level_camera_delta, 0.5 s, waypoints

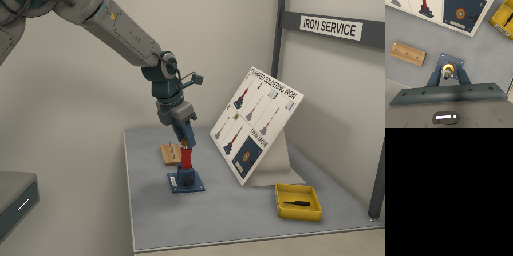R -5 370 948, 31 92 22, 59 0 -81, 38. Camera 504, 1 33 94, 100 -3 0

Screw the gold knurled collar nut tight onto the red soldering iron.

R500500500500500500462
